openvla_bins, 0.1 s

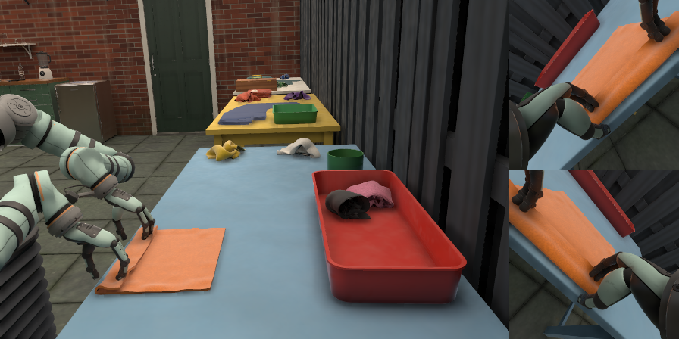R -286 202 793, 8 96 28, 100 -6 -7, 36, tips 13 15 104, 18 63 105, 4 64 105. L -282 153 953, 7 96 28, -100 6 7, 36, tips 13 -15 104, 17 -63 105, 3 -64 105. Base. Camera 425, -4 -96 -29

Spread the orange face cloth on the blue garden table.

125 129 128 127 130 122 110 128 128 128 128 128 128 128 128 128 125 128 128 127 130 122 112 128 128 128 128 128 128 128 128 128 128 128 128
